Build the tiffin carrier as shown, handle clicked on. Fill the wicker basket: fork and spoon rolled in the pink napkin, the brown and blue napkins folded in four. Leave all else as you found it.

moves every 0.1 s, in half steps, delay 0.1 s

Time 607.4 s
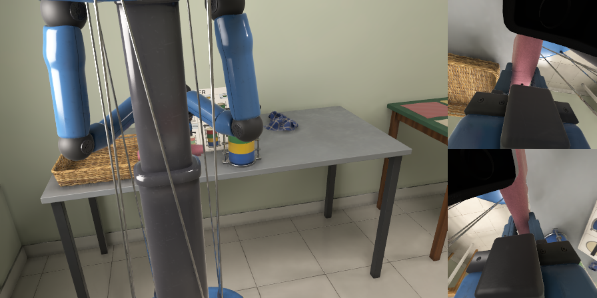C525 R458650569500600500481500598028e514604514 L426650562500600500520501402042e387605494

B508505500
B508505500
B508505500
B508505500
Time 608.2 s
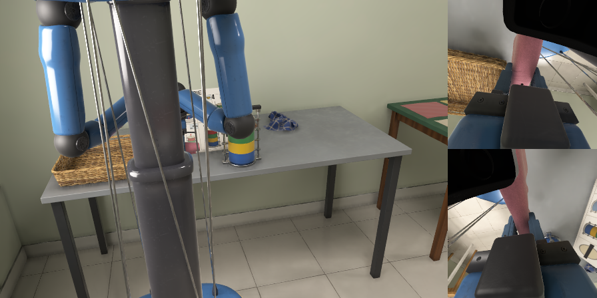C525 R452650575500600500481500598028e508604519 L420650568500600500520500402042e382605499

B506504500
B505503500
B504502500
hold
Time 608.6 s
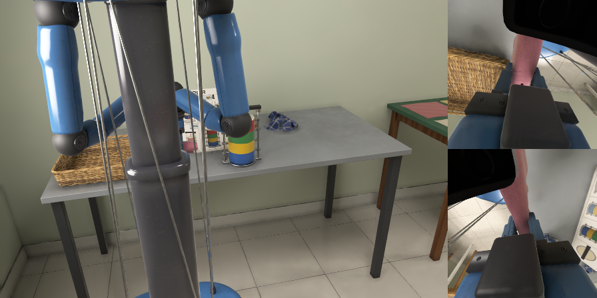C525 R449650578500600500481500598028e506604522 L418650571500600500520500402042e380605502

B501501500
hold
B502501500
B503502500
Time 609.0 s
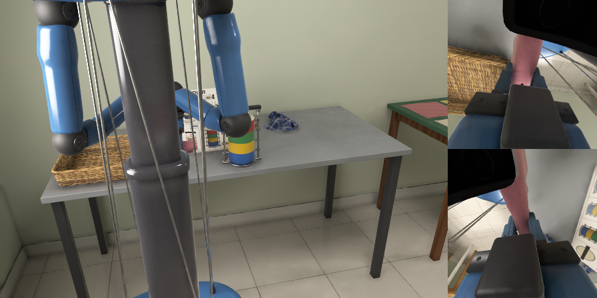C525 R449650578500600500481500598028e505604522 L418650571500600500520500402042e379605502

B505503500
B506504500
B507504500
B507505500
